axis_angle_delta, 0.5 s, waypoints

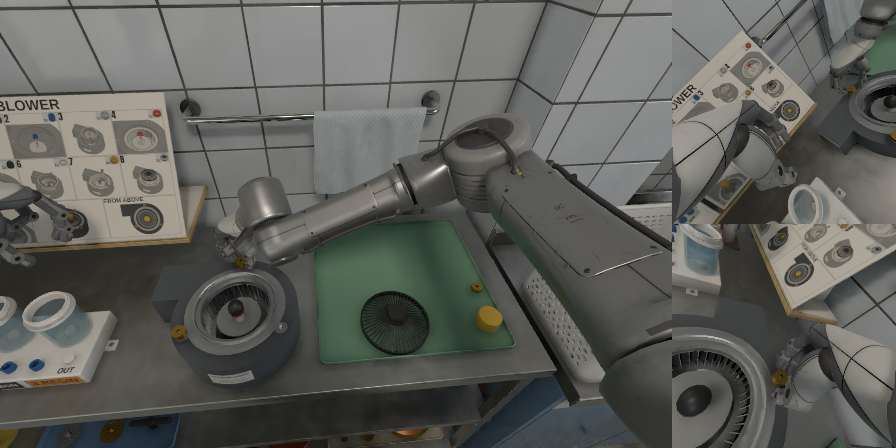R 614 163 116, 0 -2 -100, 67 74 -2, 29, tips 15 26 134, 26 72 135, 6 71 135, -12 47 60. L 530 436 278, 0 0 -100, -94 34 0, 40, tips 14 -22 134, 25 -79 135, 7 -79 135, -11 -43 71. Base. Camera 138 -5 661, 72 -7 -69, -9 -100 0

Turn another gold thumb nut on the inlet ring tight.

right position: 0.2 0.0 0.2; rotation: 0.03 0.01 1.00 33.4; gripper: 2.9; thumb: 0.0 0.1 0.1; index: 0.0 0.2 0.0; middle: 0.1 0.2 0.0; ring: 0.1 -0.3 1.0
left position: 0.0 0.1 0.0; rotation: 0.17 -0.13 -0.98 0.5; gripper: 4.1; thumb: 0.0 0.1 0.0; index: 0.1 0.0 0.0; middle: 0.0 -0.1 0.0; ring: 0.0 -0.1 -0.1
base: 0.0 0.0 0.0
